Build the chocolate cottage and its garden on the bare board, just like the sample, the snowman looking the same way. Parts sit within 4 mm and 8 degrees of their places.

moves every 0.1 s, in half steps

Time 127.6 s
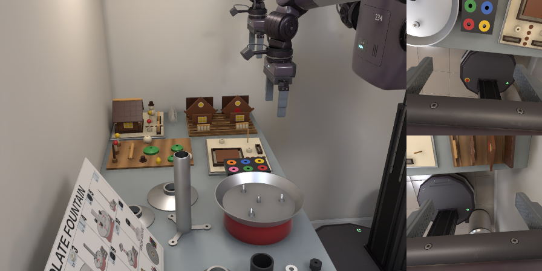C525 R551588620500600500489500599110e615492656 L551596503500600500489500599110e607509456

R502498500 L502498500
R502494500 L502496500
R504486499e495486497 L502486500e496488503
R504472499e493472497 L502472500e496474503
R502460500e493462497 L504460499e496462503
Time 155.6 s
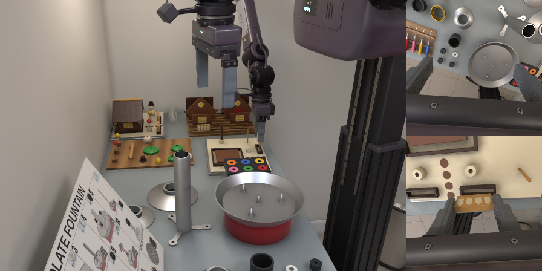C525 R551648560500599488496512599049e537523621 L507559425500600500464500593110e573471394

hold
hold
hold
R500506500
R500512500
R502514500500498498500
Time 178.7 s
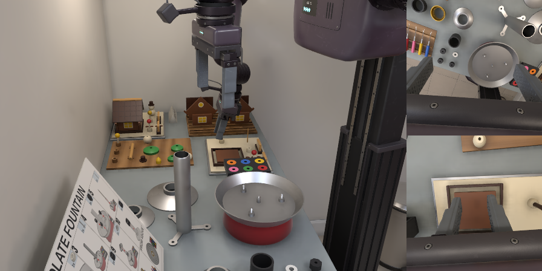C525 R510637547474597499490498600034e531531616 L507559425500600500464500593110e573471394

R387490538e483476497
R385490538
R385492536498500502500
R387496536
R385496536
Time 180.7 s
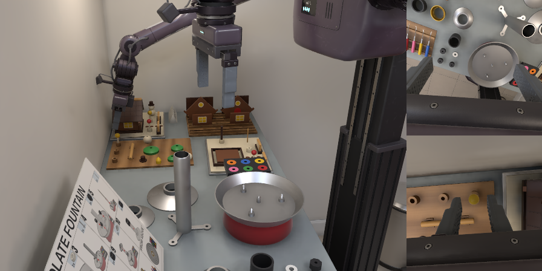C525 R423641574474597497490500600034e508541590 L508559425500600500464500593110e574471393

hold
hold
R505496497
hold
hold
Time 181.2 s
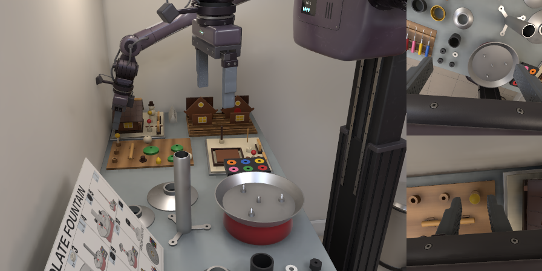C525 R424641573474597498490500600034e508541590 L507559425500600500464500593110e574471394

hold
R504510499
R504524497
R505534497
R504536497
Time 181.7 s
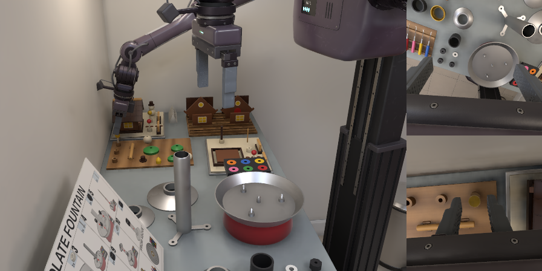C525 R424647573475597498490500600034e507543587 L507559425500600500464500593110e574471394

R504530497
R504520499500500502479
R506510501
R506502499500500500500
R504496499
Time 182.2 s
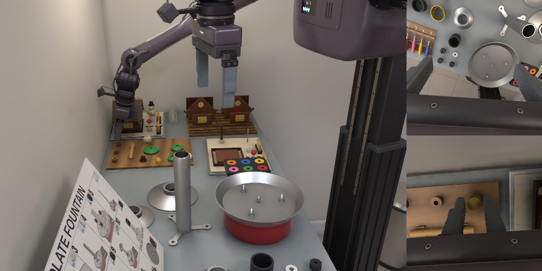C525 R424652573474597497490500600018e507546583 L508559425500600500464500593110e574471394

hold
hold
R504494499
R504484499500500500495
R506472499
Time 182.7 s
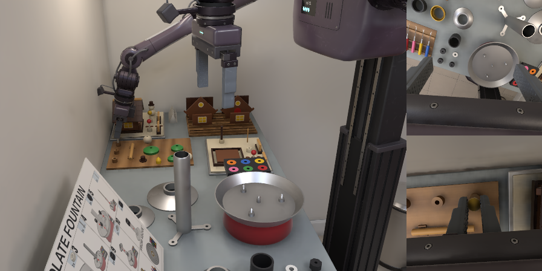C525 R424650573474597498490500600016e507546583 L507559425500600500464500593110e574471394

R516466497e507480531
R532466495e516476546
R560470492
R585474488
R607478484
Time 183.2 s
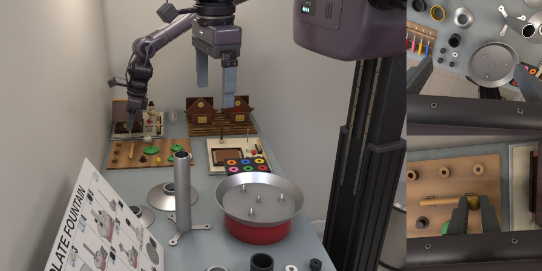C525 R438642572474597498491500600016e514539600 L507559425500600500464500593110e574471394

R621480481
R627484480
R627486480
R627490480
R627492480
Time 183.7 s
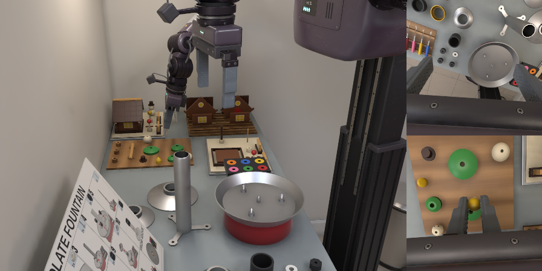C525 R473639567474597498490500600016e528528616 L508559425500600500464500593110e574471394

R627492480
R625492480
R627496482
R627498482
R625500482
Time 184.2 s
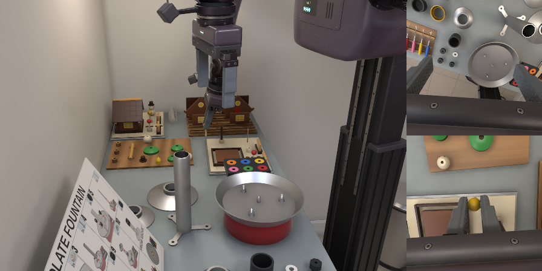C525 R504638563474597498491500600016e535518621 L508559425500600500464500593110e573471394

R625502480
R621504481
R613508483
R595512486
R574514491
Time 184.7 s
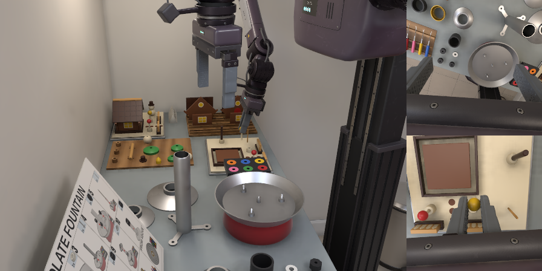C525 R537640559475597498490500600016e538522622 L508559425500600500464500593110e573471394

R547514492
R525514495
R512510498
Re495506495
hold
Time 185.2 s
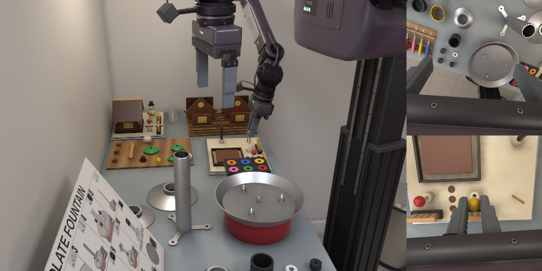C525 R542643558474597497490500600016e539528621 L507559425500600500464500593110e573471394

hold
R502506498
R502512498498500502500
R502514498
R502512500498500502500
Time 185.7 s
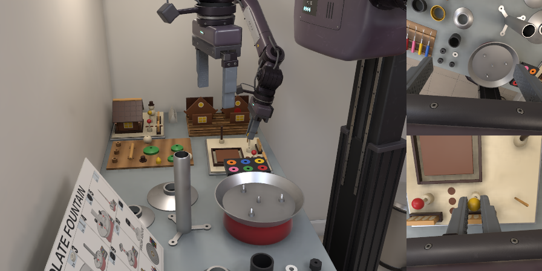C525 R542645558473596497490501600016e539530621 L508559425500600500464500593110e573471394

R502510500
R504508499
R504506499
R502506500
R502506500
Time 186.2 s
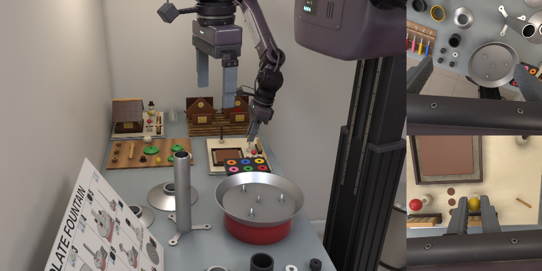C525 R542647558473596496490501600016e539532620 L508559425500600500464500593110e573471394

hold
hold
hold
R502498500
R502492500
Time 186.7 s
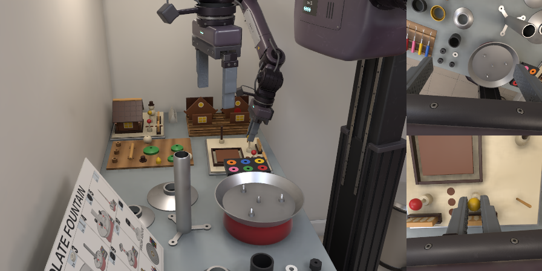C525 R542647558473596496490501600016e539532620 L507559425500600500464500593110e573471394

R502492500
R504496501498500498500
R504502501
R502504500
R502506500
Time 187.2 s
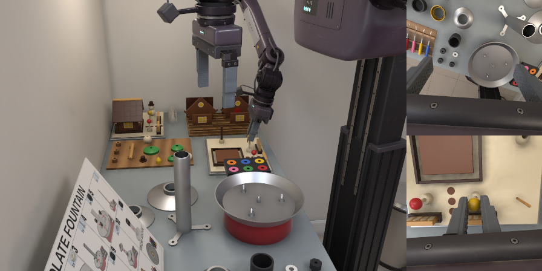C525 R542647558474596495490502600016e539530620 L508559425500600500464500593110e573471394

R502508500
hold
hold
hold
R502506500
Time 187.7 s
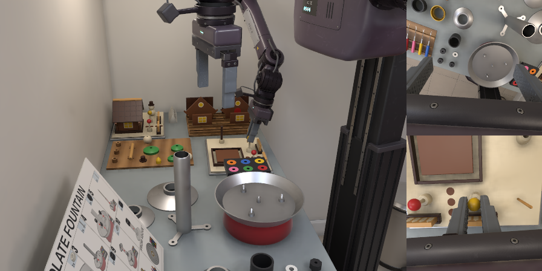C525 R542648558474596495490502600016e539531620 L508559425500600500464500593110e573471394

R502512500
R504510499
R504508499
hold
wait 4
R500500500
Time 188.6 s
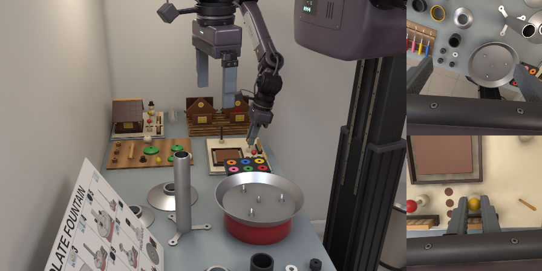C525 R542650558474596495490502600016e539533620 L508559425500600500464500593110e573471394

hold
hold
hold
R502500500500500500513
hold
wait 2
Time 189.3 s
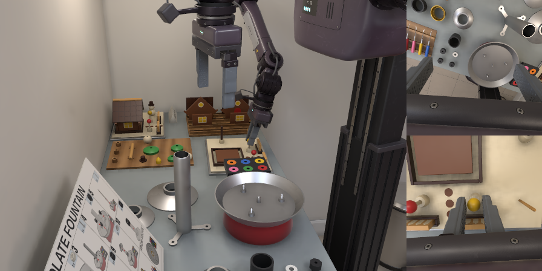C525 R542650558474596495490502600028e539533620 L508559425500600500464500593110e573471394

hold
hold
R502492500
R502478500
R500466500
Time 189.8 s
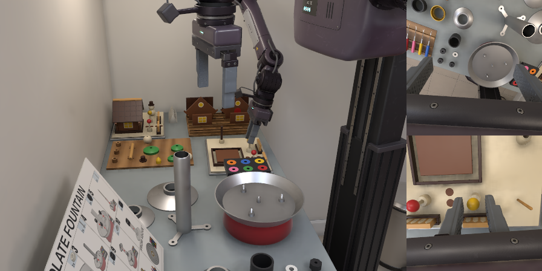C525 R542647558474596495490502600029e539531620 L508559425500600500464500593110e573471394

R498458498
R478462501500502500540
R447474501501504496540
R423484504501508494540
R411490506500512492540
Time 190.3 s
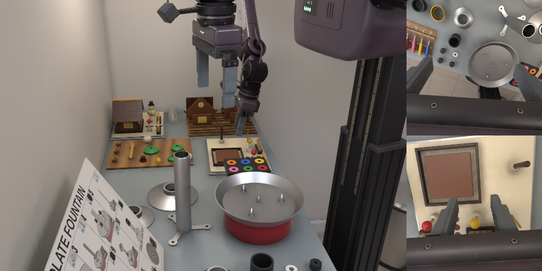C525 R528640559477597496495502600050e537521622 L508559425500600500464500593110e573471394

R406494507502514489529
R398498509501514487500
R387500509501516485500
R382502510501518485500
R379506509501518485500e456546464
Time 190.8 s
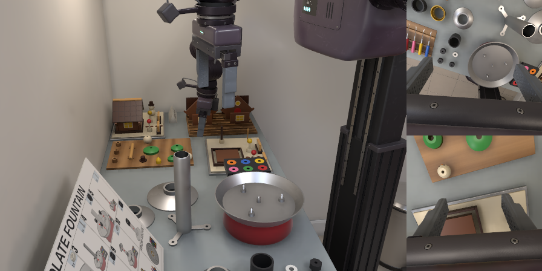C525 R497641561488599500511502599072e531526618 L508559425500600500464500593110e573471394

R379510507501518485500
R380512504501516485500
R387516505500514488500
R393518506498512492500
R411522506501508496500
